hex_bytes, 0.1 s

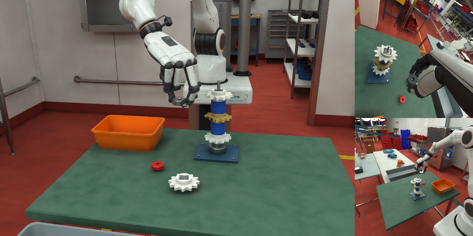R -1 296 963, 0 100 2, 75 1 -67, 35, tips 21 39 176, 33 95 178, 8 95 177, -14 60 80, -31 60 72. Base. Camera 517, -1 35 94, 100 2 0

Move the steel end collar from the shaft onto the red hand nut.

7437C48E9800800800DA0800800800800800800800800800800800800800800800800800800
